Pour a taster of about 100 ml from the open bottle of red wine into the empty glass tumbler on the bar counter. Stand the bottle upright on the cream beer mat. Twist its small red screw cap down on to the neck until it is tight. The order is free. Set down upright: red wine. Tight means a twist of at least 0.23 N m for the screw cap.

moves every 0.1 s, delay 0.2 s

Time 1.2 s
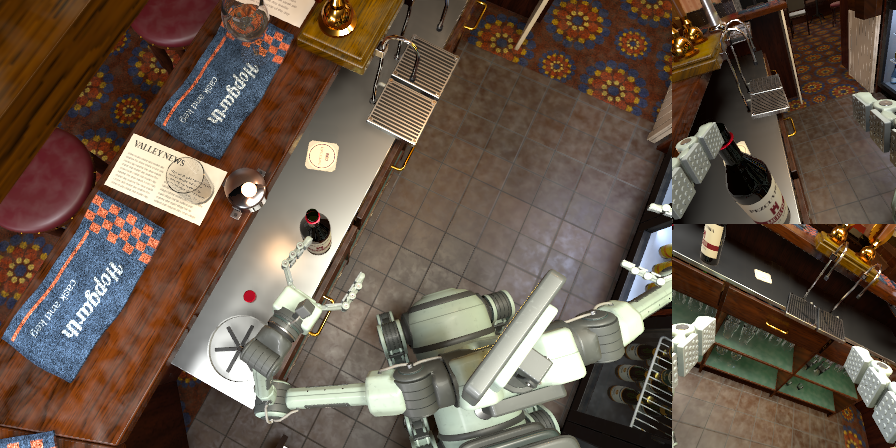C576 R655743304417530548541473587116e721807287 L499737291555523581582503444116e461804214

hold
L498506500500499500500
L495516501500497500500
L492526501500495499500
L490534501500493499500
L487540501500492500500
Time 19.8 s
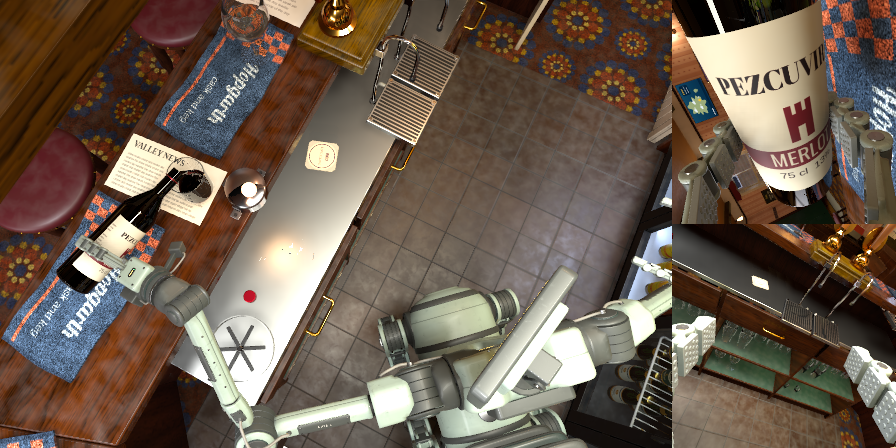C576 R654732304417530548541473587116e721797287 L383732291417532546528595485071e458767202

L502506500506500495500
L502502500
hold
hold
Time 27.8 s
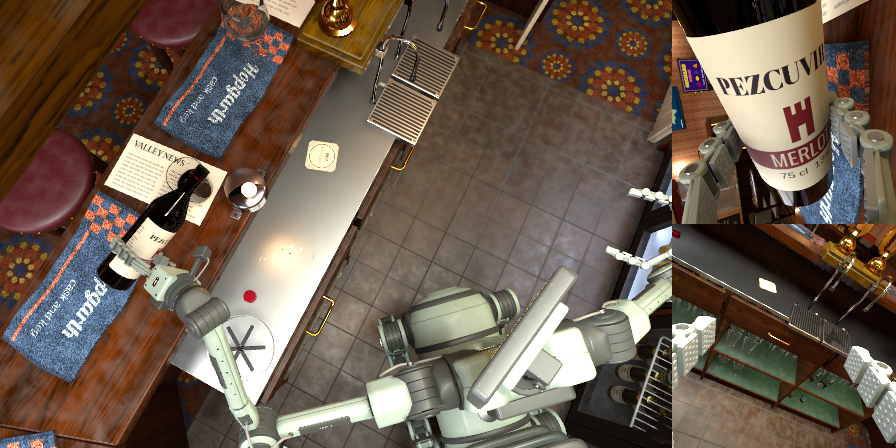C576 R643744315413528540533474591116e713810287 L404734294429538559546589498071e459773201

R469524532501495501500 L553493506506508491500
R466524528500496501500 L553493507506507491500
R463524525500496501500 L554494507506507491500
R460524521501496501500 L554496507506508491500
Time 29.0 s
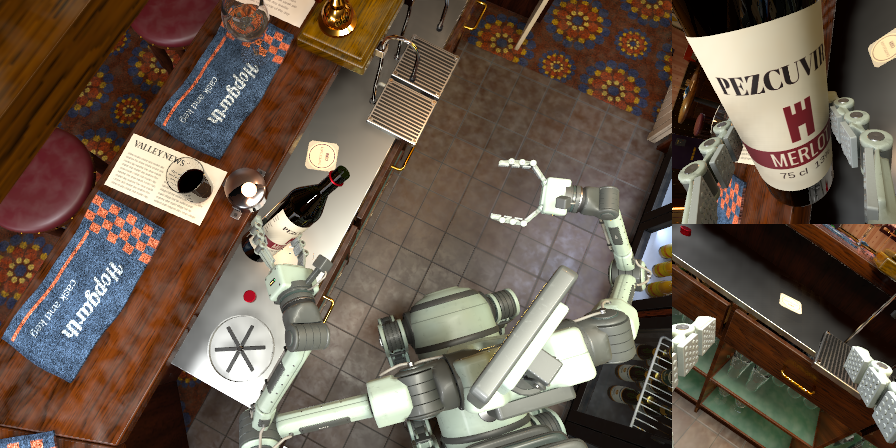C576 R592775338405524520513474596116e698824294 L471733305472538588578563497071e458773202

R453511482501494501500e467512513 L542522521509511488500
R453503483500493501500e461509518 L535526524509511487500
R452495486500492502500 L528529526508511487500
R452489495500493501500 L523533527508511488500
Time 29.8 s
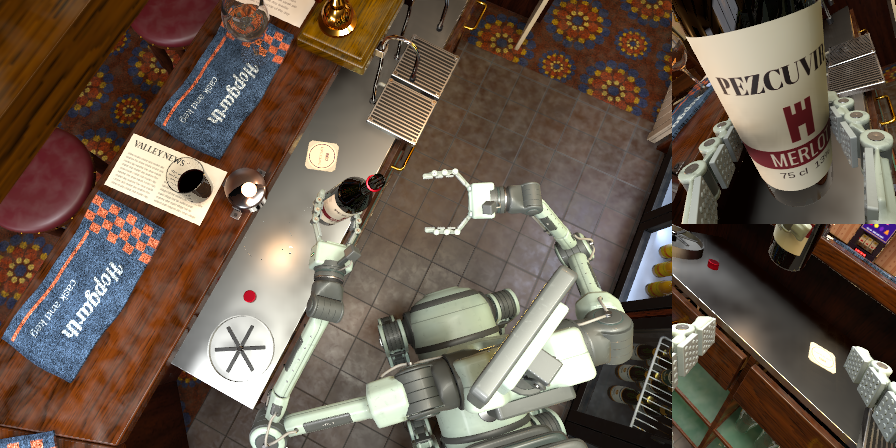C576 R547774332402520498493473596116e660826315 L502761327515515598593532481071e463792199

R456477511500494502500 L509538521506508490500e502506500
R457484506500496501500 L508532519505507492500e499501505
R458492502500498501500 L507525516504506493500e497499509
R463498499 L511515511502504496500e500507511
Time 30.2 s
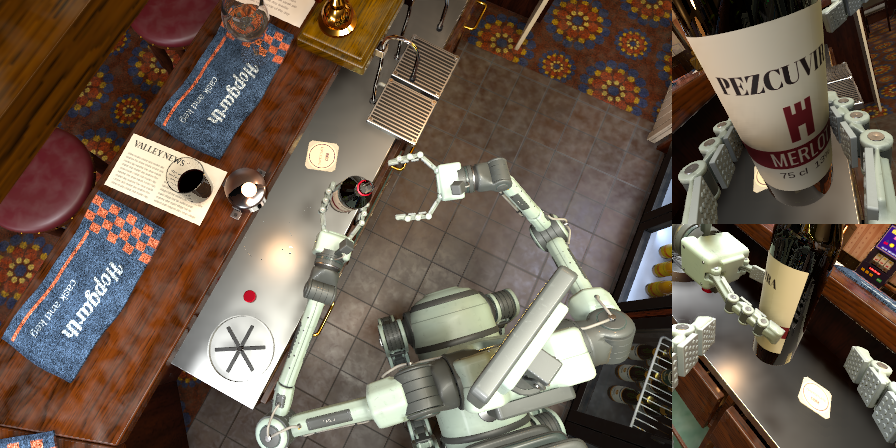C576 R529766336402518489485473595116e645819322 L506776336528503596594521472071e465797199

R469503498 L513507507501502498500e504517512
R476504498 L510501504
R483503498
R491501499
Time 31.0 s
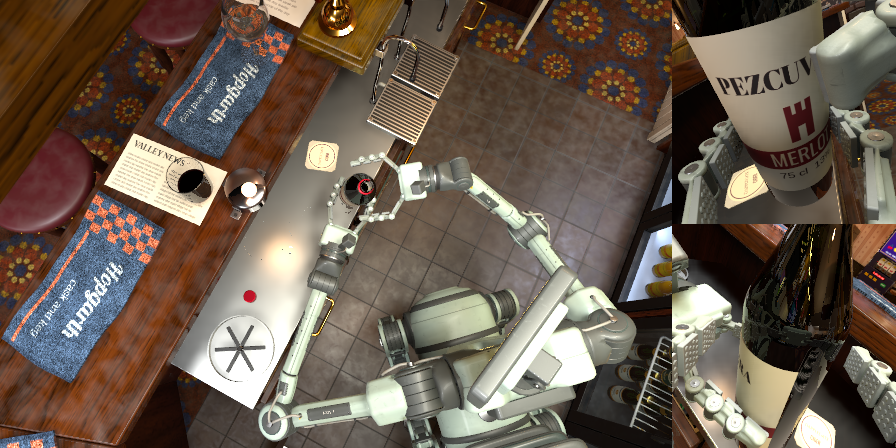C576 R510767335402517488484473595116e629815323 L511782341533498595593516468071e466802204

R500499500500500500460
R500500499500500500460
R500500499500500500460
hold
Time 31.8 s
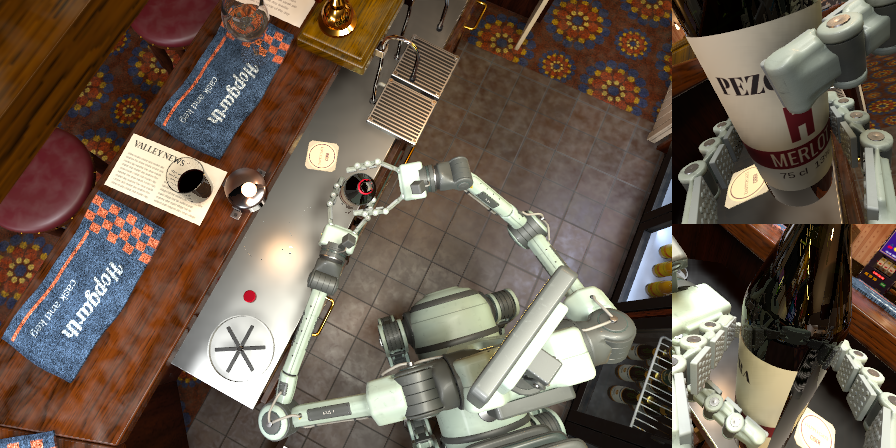C576 R510767335402517488484473595082e629815323 L511782341533498595593516468071e466802204

R501500499500500500490
R500500499500500500490
R500500499500500500490
hold
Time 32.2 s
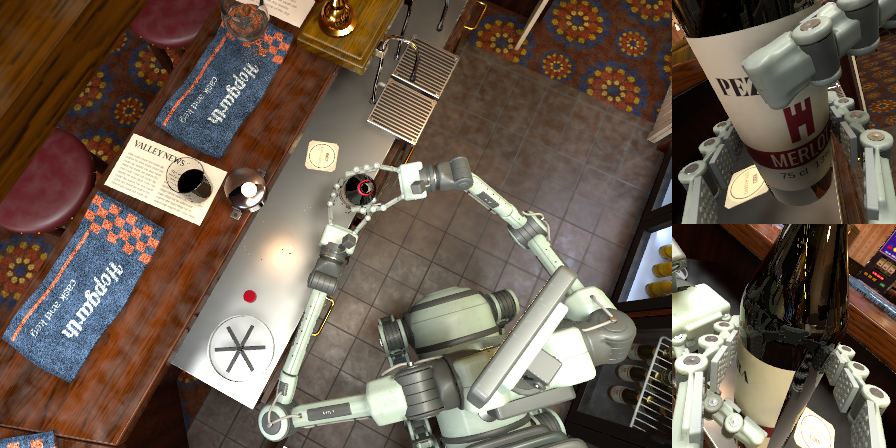C576 R510767335402517488484473595072e629815323 L511782341533498595593517468071e466802204

hold
hold
hold
hold
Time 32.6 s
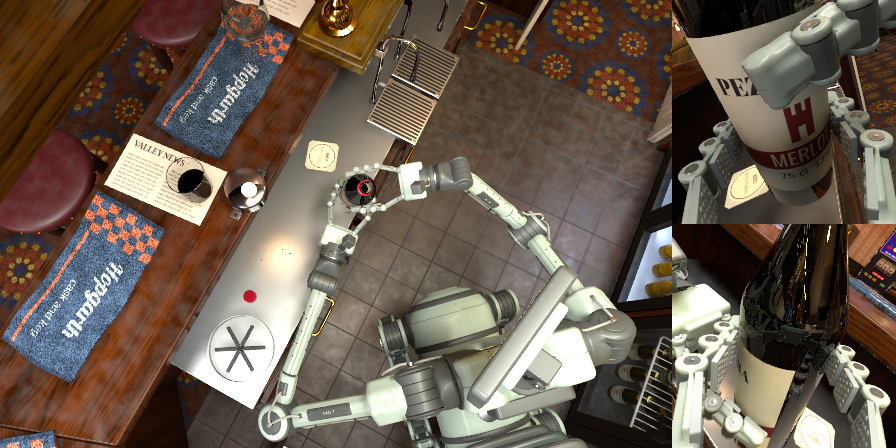C576 R510767335402517488484473595071e629815323 L511782341533498594593517468071e466802204

L500499500500500500529
hold
hold
hold
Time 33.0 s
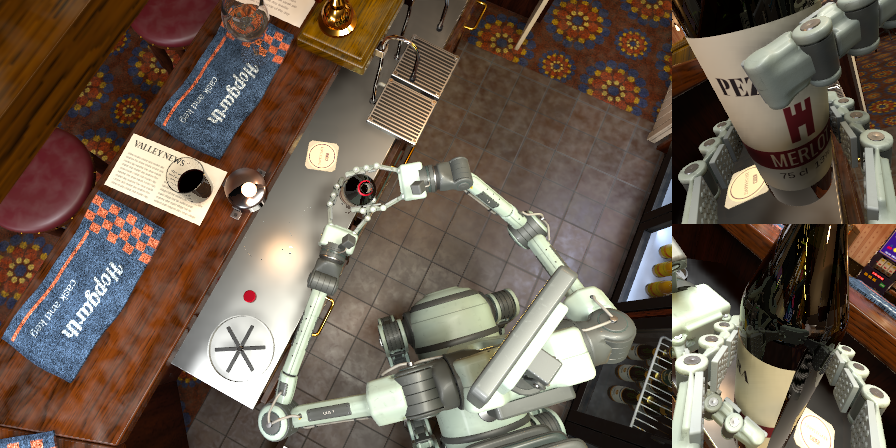C576 R510767335402517488484472595071e629815323 L511782341533498594593517468071e466802203

hold
hold
hold
hold
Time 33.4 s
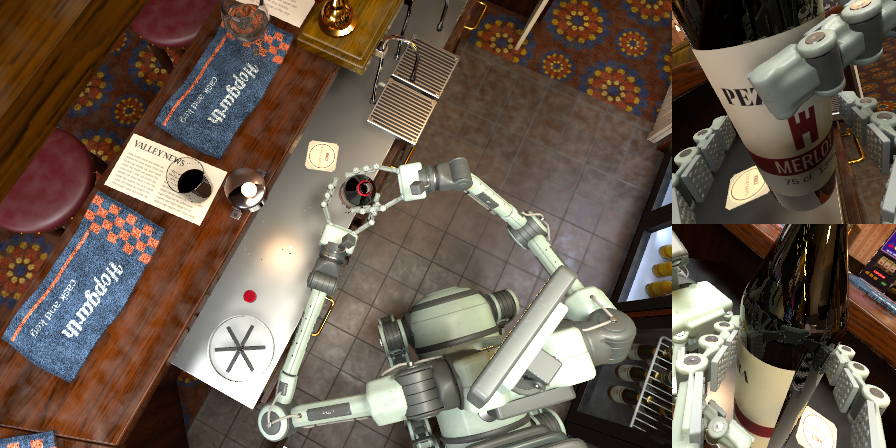C576 R510768335402517488484473595071e629815323 L511782341533498594593517468101e466802204

hold
Le506512502
Le511522503
Le513524505
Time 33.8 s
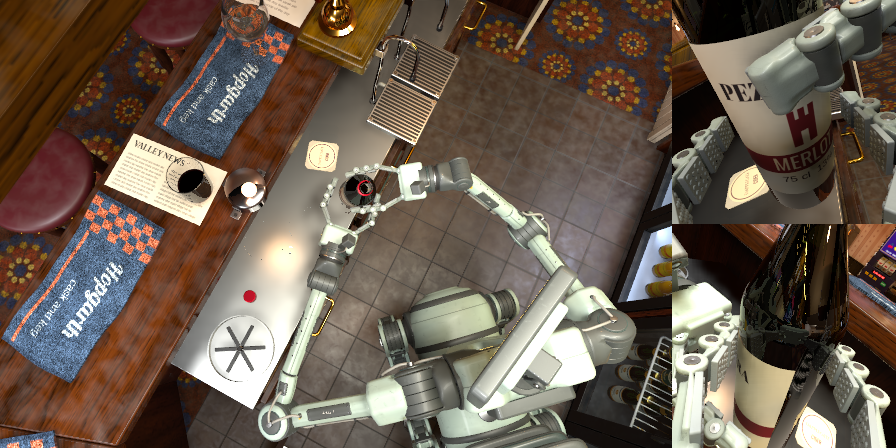C576 R510767335402517488484473595071e629815323 L511782341533498594593517468100e466802204

Le513524505
L498500492e509512494
L494500482e503494478
L491500472499500500500e506491467
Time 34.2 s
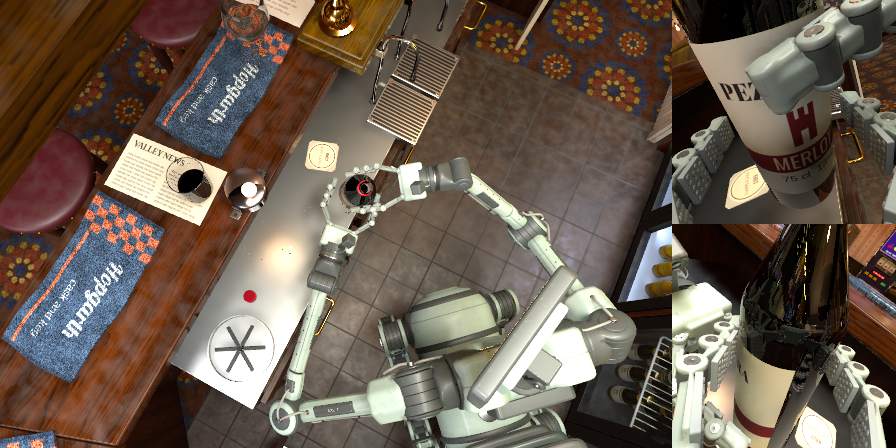C576 R510767335402517488484473595071e629815323 L511782340533498594593516468100e471812205

L488501464e515497460
L484505465495499502500e516498462
L482510472489498504500e510493472
L481513478485498505500e503487481
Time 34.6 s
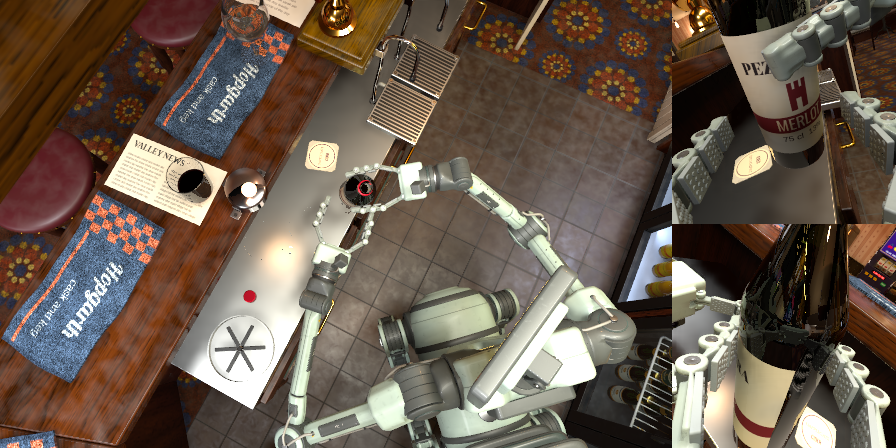C576 R510767335402517488484473595071e629815323 L505783325532502595593516468100e477810188

L481514481484498506500
R501499500 L481514482484498506500
L480514482484497506460
L479514481483497506500
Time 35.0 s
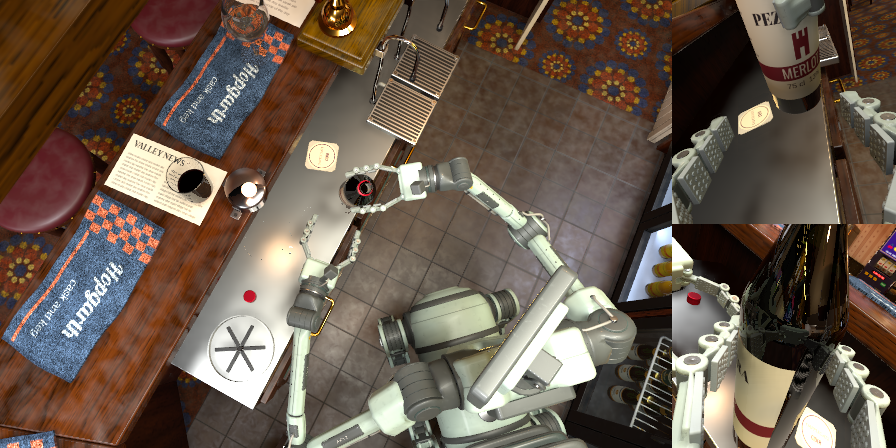C576 R510767335402517488484473595071e629815323 L496789316528527592593517467100e477805181

L479513480483498506500
L478512480483498506500
L477512480483497506500
L477511480483497506500
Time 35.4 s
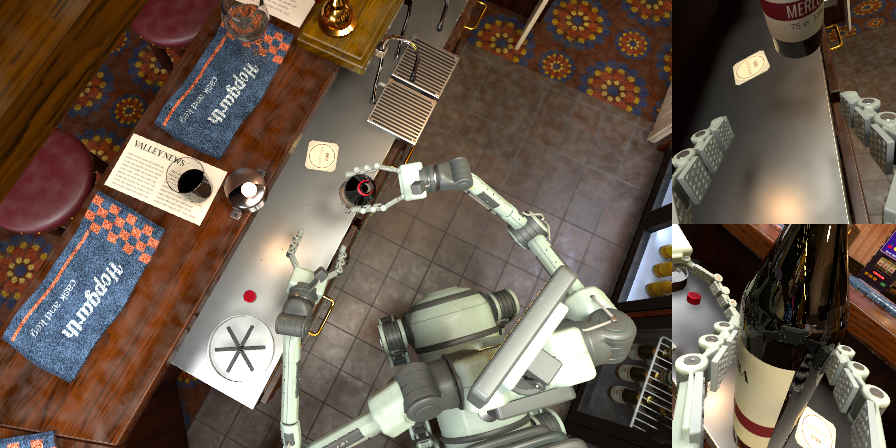C576 R510767335402517488484473595071e629815323 L488794309523548585592517466100e476801179

L476511480483497506500
L476510480483497506500
L475509480484497506500
L475507479484497506500e491481504
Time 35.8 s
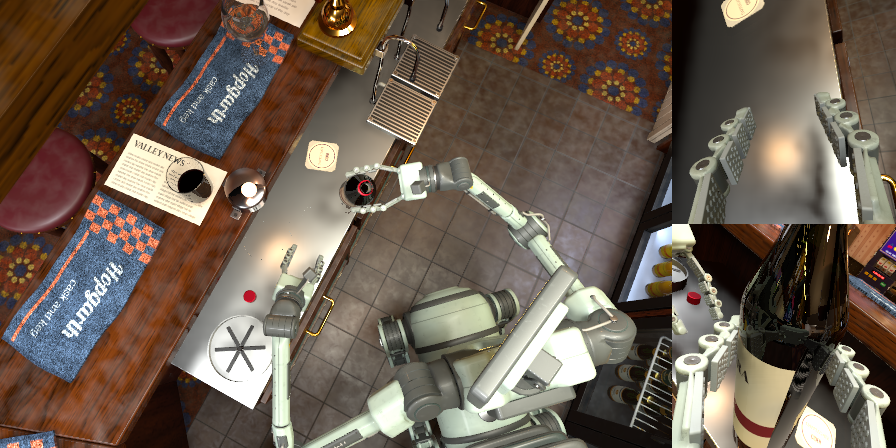C576 R510767335402517488484473595071e629815323 L478799300514569571592517465060e473795180

L474506479483497507500
L474505480483498507500
L474504481483498506500
L474503481483497506500
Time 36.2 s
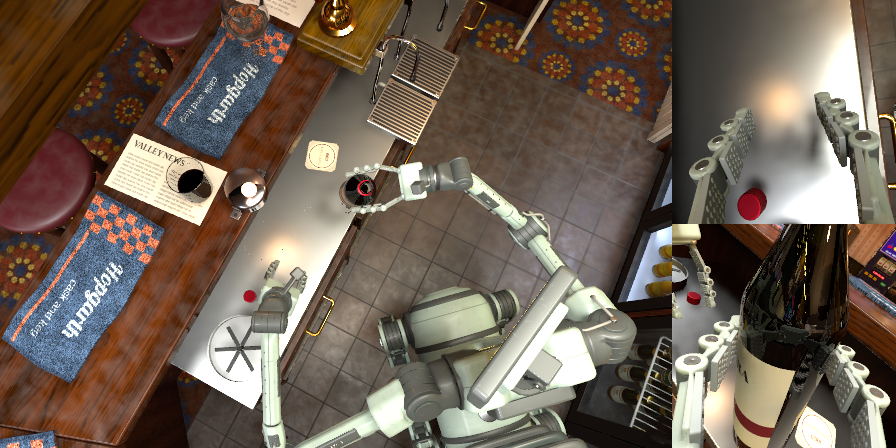C576 R510767335402517488484473595071e629815323 L465803290503587549592517464060e468786183

L474502481484497506500
L475501481485497506500
L477500483485498506500
L480499486487498505500
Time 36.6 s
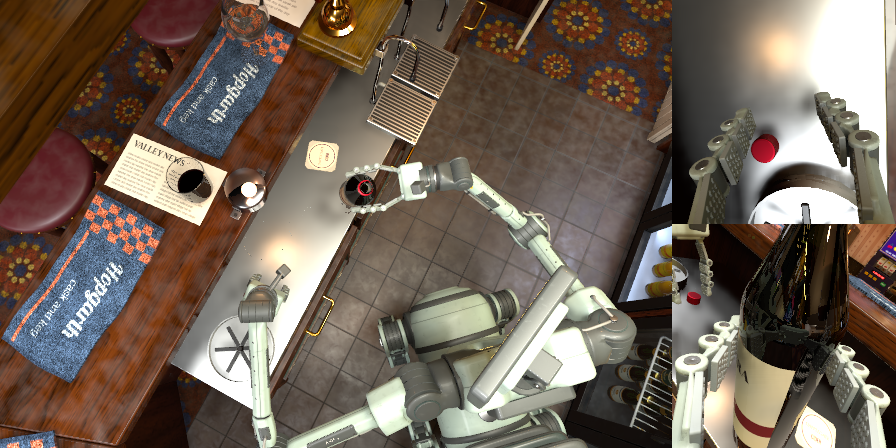C576 R510767335402517488484473595071e629815323 L454804281494596527592516463060e465780187

L484499488489498504500
L487499490492499504500
L490498492494499503500
L494499495496499502500
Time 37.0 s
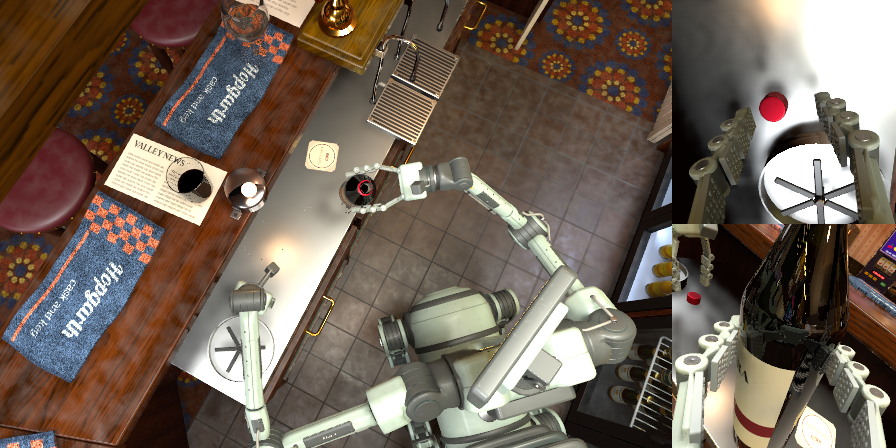C576 R510767335402517488484473595071e629815323 L447804276488599512592515463060e463776191

hold
hold
hold
hold
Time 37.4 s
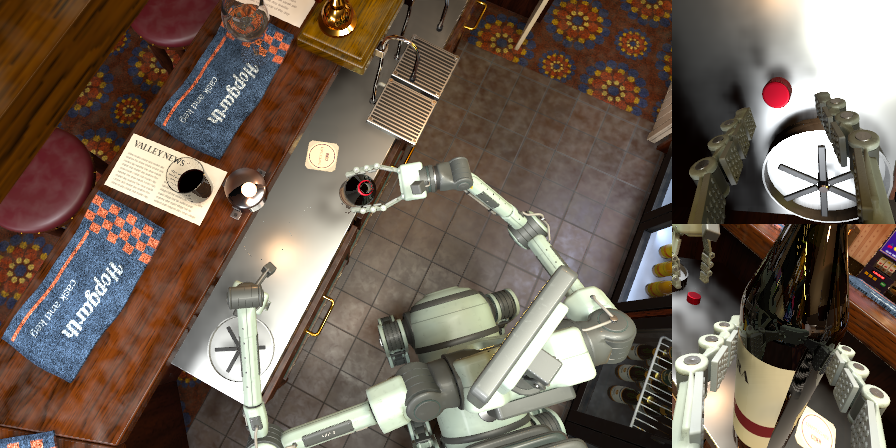C576 R510767335402517488484473595071e629815323 L445803275486599507591516463060e462775192

hold
L500500500
hold
hold
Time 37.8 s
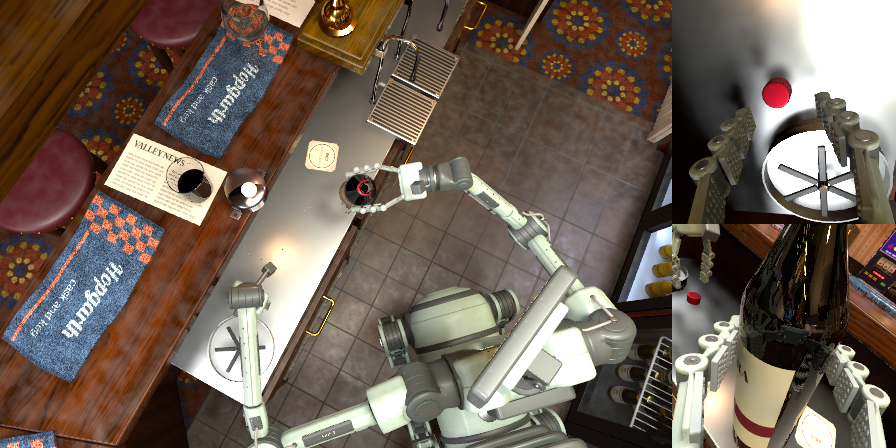C576 R510767335402517488484473595071e629815323 L445803275486599507591516463060e462775192

L495507503498500496500
L491513506496500492500
L492517506496500492500
L495518503498500495492
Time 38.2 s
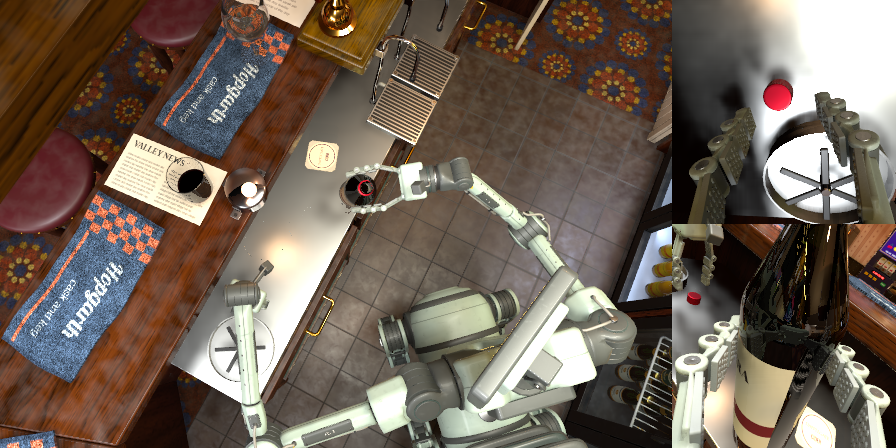C576 R510767335402517488484473595071e629815323 L442807276492600504592509462060e461773194

L498516501499500498500
L500513500
L500507500
hold
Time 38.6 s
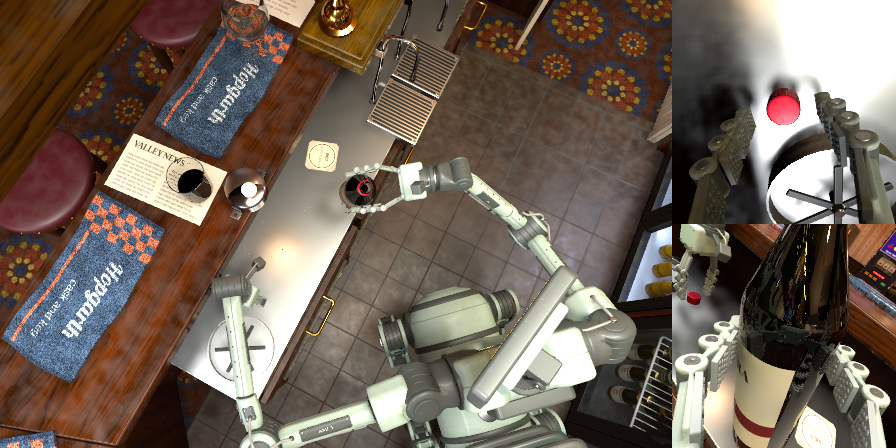C576 R510767335402517488484473595071e629815323 L441813277497600501593503462060e460772196

hold
L500499500500500500460
L500499500500500500460
L500499500500500500460
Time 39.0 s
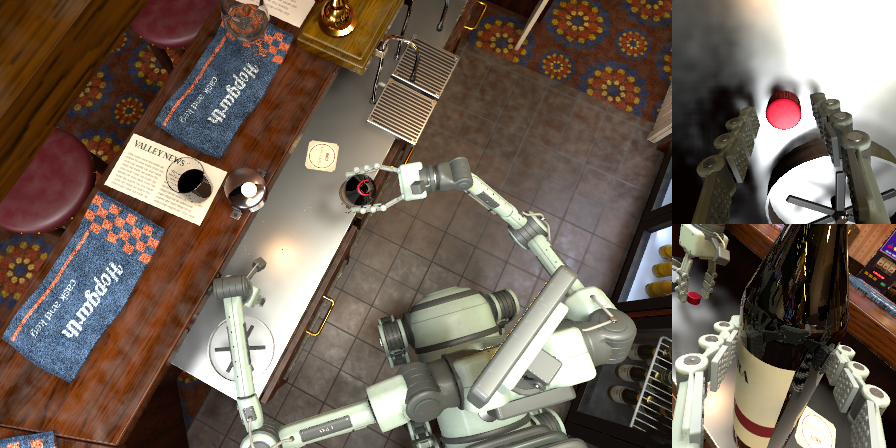C576 R510767335402517488484473595071e629815323 L441814277497600501593503462051e460772195

L501499500500500500464
hold
L500500499
hold
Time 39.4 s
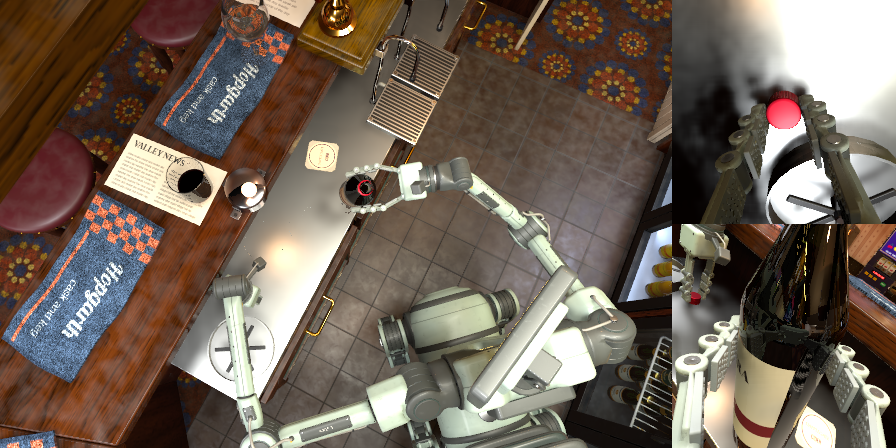C576 R510767335402517488484473595071e629815323 L441814277497600501593503462031e460772195

hold
hold
L504488500502499503500
L508477500504497505500
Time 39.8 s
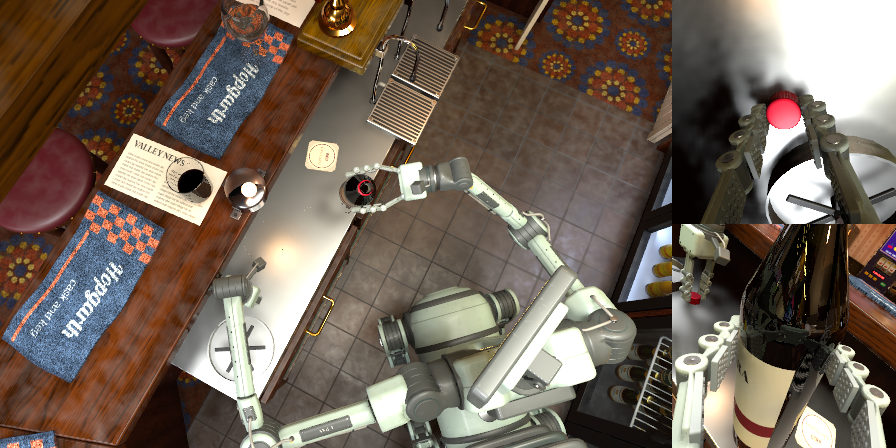C576 R510767335402517488484473595071e629815323 L441814277497600501593503462031e460772195

L514472503504492505500
L518473507504487503500
L521472510505484502500
L522470511506482501500
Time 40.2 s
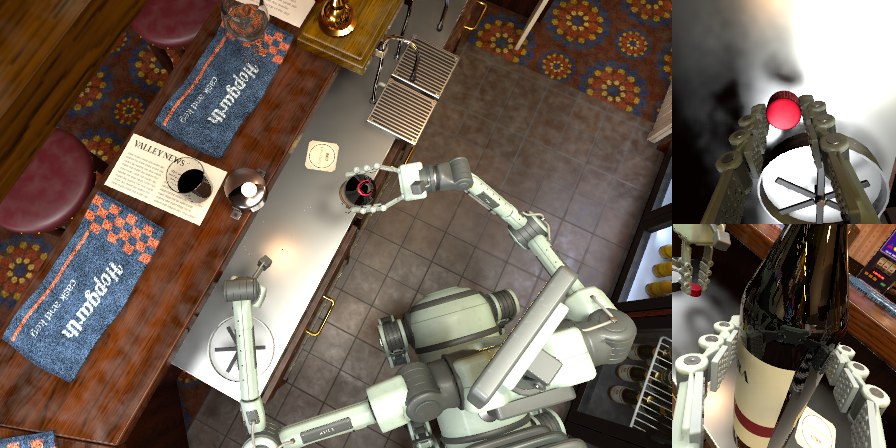C576 R510767335402517488484473595071e629815323 L446805278490599506595511471031e461773195

L523469511507482501500
L524469510507483501500
L524467510507483500500
L525466509507483499500
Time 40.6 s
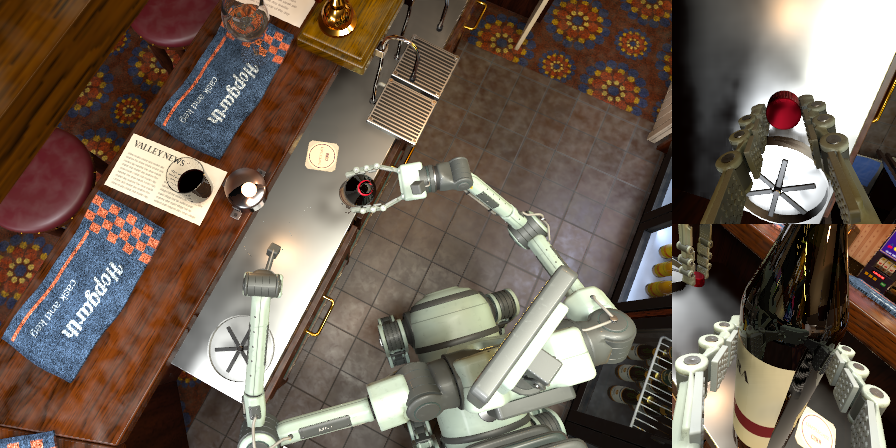C576 R510767335402517488484473595071e629815323 L456791283485598512599515499031e459769199

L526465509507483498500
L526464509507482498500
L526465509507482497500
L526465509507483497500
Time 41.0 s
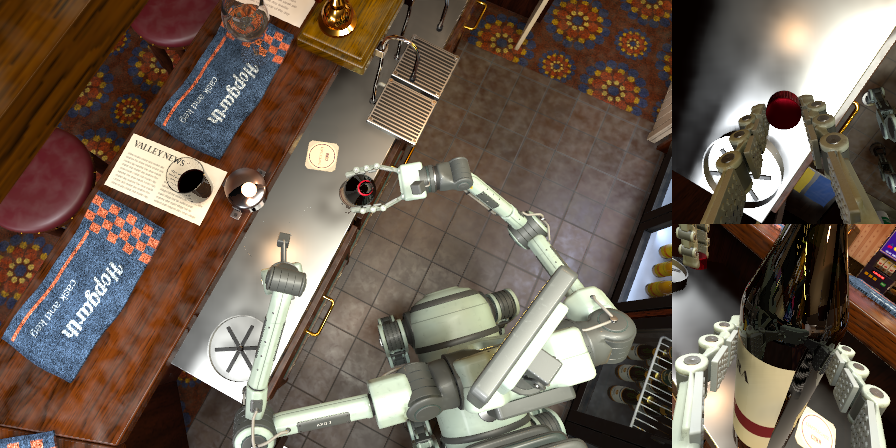C576 R510767335402517488484473595071e629815323 L468774288482596519594512530031e458759206

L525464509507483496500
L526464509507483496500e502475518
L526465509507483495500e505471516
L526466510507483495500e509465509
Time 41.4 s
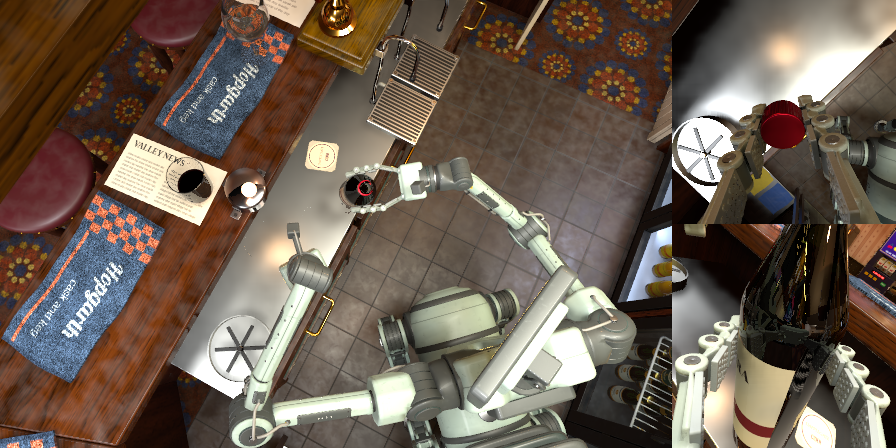C576 R510767335402517488484473595071e629815323 L478760291481595524585504552029e458749212

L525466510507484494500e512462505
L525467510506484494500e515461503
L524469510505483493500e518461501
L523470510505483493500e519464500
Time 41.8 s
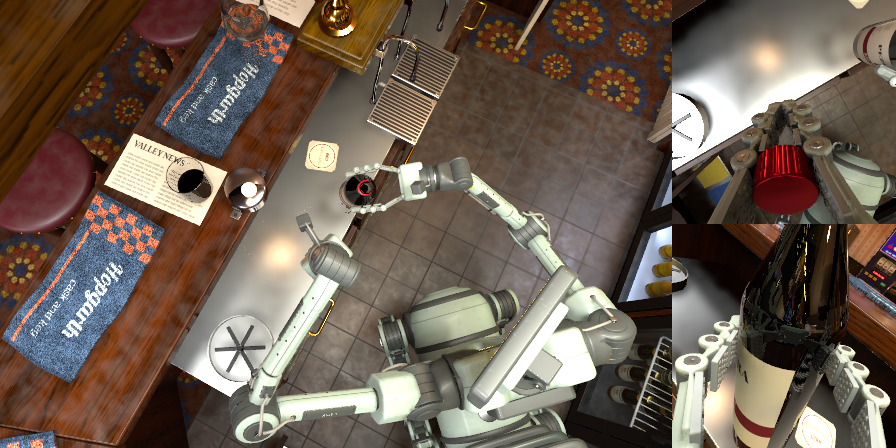C576 R510767335402517488484473595071e629815323 L490745296482594528569491572011e462734217

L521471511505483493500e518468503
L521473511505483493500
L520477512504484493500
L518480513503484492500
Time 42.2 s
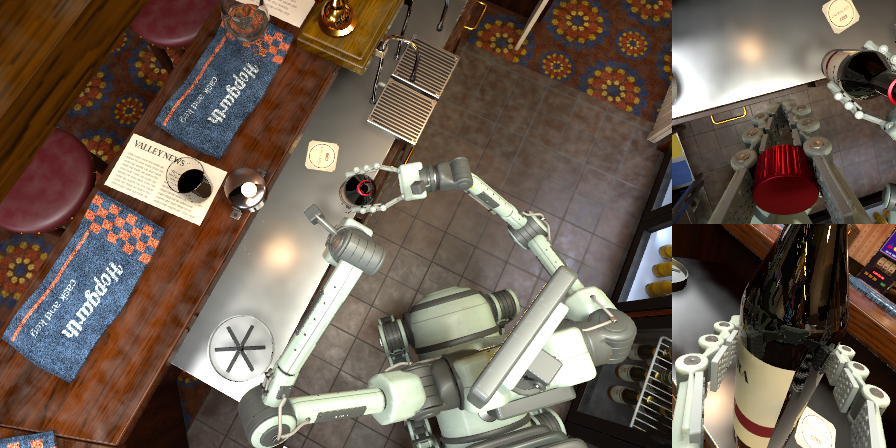C576 R510767335402517488484473595071e629815323 L500731300484594530546480587011e470717218

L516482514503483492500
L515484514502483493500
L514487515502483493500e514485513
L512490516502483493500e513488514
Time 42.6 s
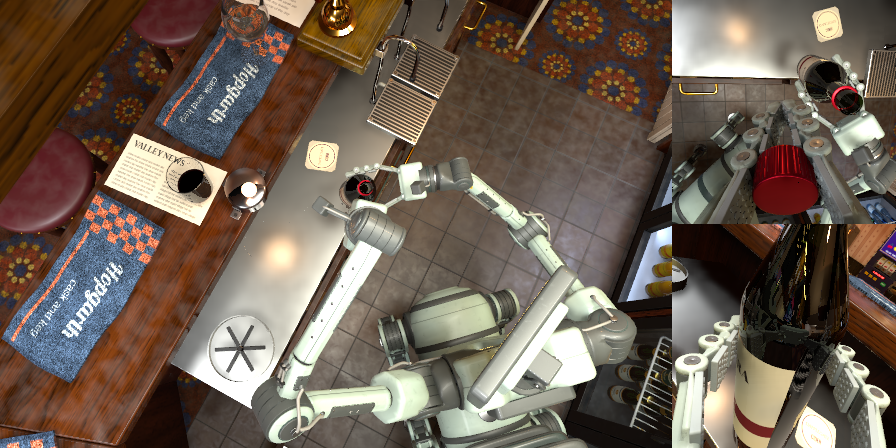C576 R510767335402517488484473595071e629815323 L509722307488595530516472595010e480705223

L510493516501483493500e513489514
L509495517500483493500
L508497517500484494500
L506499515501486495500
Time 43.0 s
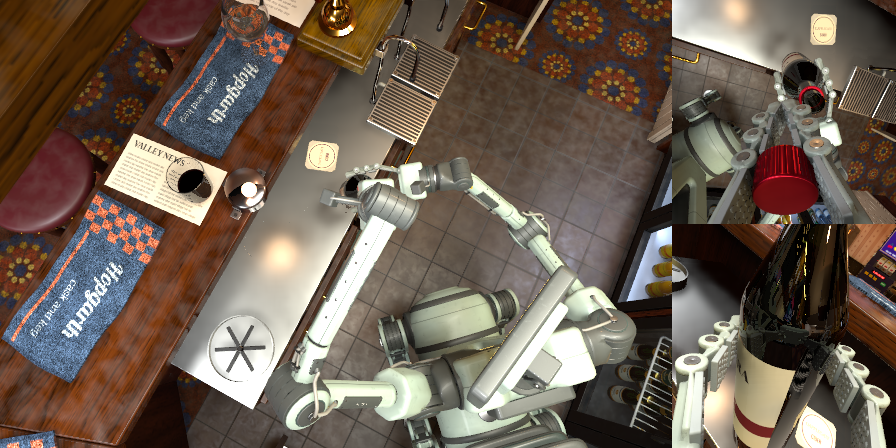C576 R510767335402517488484473595071e629815323 L513718314490595528490471595010e484701228

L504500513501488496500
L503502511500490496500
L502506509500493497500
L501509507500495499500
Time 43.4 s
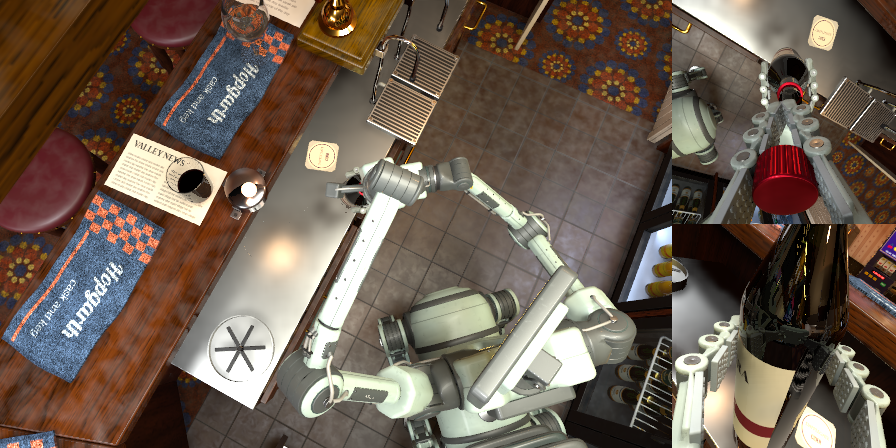C576 R510767335402517488484473595071e629815323 L515718321492596526467473590010e490697234

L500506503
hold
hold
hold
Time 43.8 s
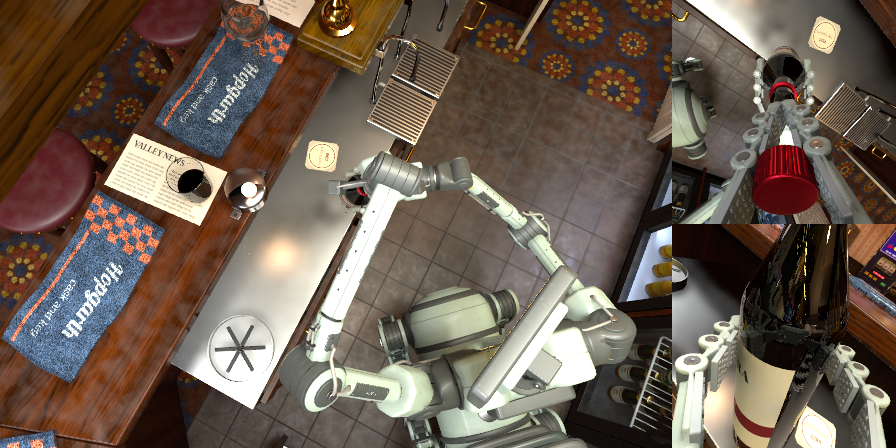C576 R510767335402517488484473595071e629815323 L515721323491596526462473589010e491697235

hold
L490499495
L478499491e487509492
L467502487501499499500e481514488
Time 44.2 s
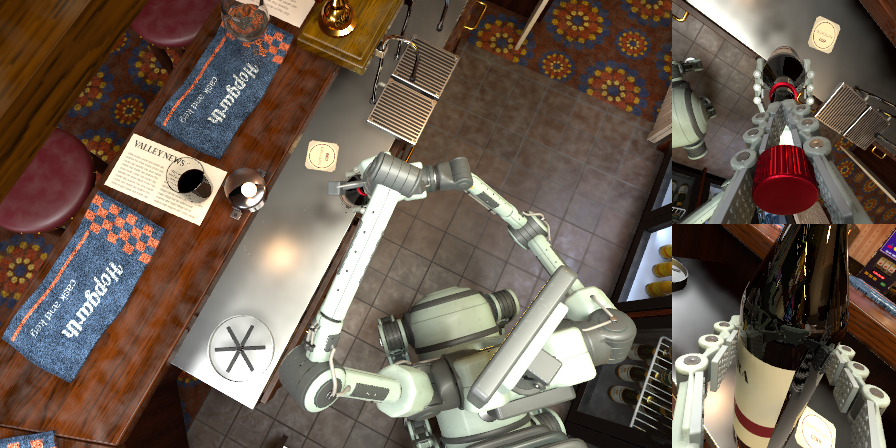C576 R510767335402517488484473595071e629815323 L515721323491596526462473589010e491697235

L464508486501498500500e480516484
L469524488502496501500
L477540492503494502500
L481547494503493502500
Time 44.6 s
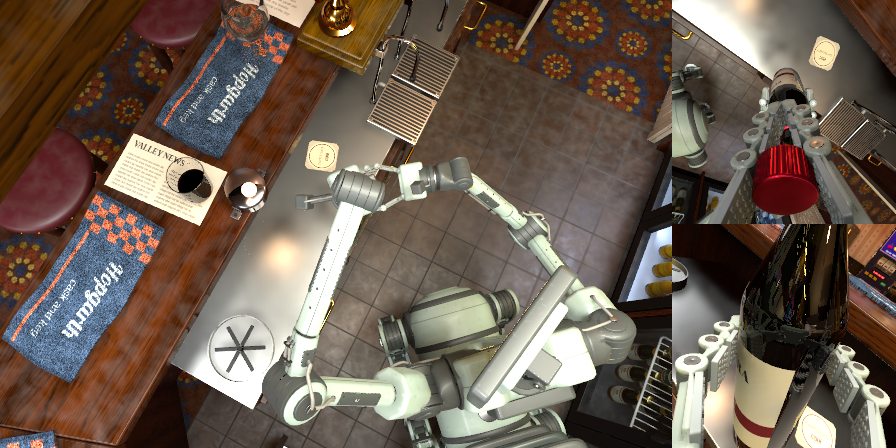C576 R510767335402517488484473595071e629815323 L501724317491596527460472587010e483702230

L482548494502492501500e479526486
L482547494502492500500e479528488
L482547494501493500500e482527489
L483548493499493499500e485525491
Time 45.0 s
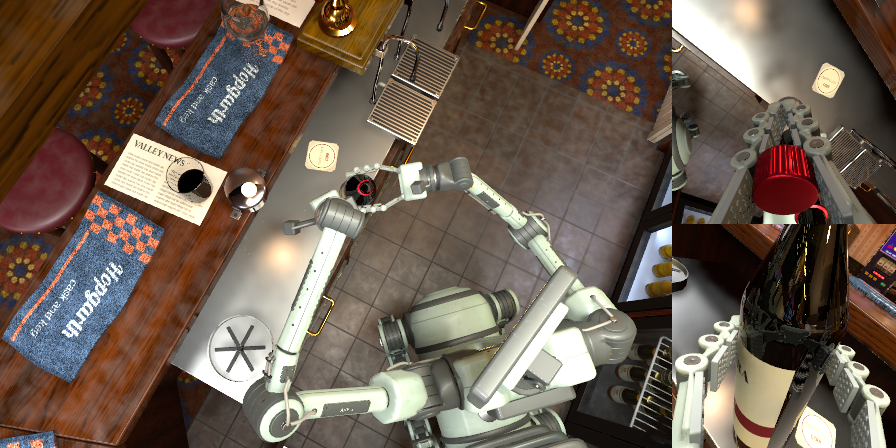C576 R510767335402517488484473595071e629815323 L491748315486594530450467580010e471716220

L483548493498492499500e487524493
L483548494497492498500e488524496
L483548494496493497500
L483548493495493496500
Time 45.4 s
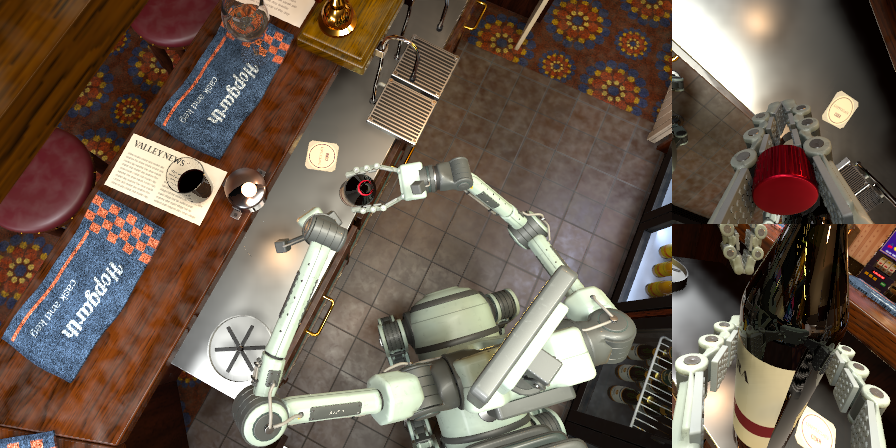C576 R510767335402517488484473595071e629815323 L484767312484595527442469575010e466725217

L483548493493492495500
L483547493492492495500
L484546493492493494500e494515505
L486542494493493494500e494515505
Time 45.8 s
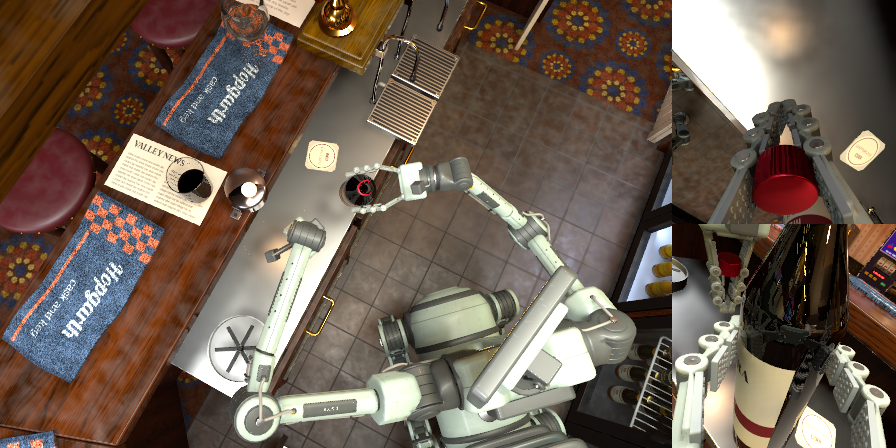C576 R510767335402517488484473595071e629815323 L476789309488598516432480570010e462734217

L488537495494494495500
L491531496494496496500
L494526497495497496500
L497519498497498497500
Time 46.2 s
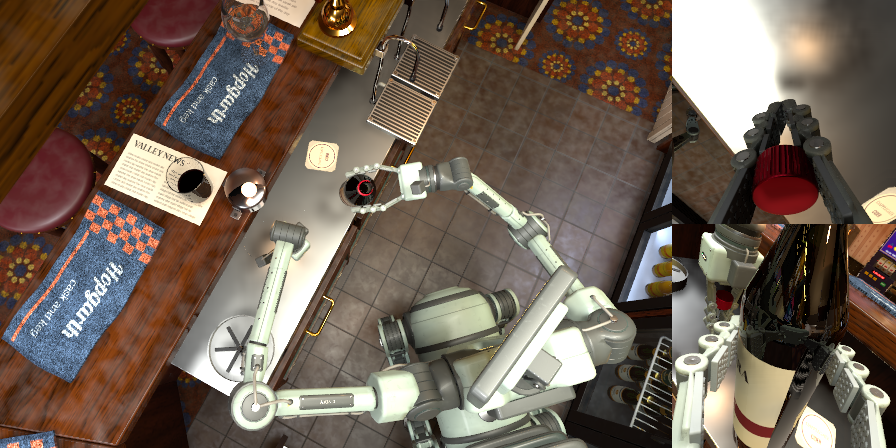C576 R510767335402517488484473595071e629815323 L470809307497600503423495564010e460739221

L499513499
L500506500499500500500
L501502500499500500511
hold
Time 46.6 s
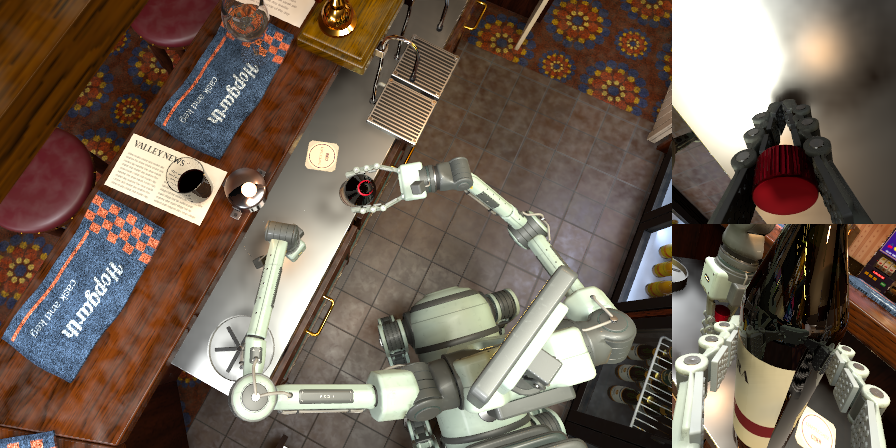C576 R510767335402517488484473595071e629815323 L469815306499600500422500563010e459740223

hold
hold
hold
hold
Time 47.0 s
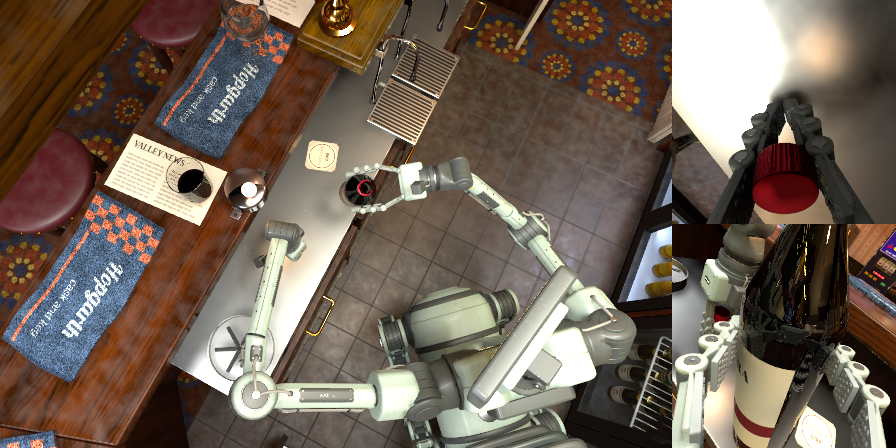C576 R510767335402517488484473595071e629815323 L469815306499600499422500563021e460739223

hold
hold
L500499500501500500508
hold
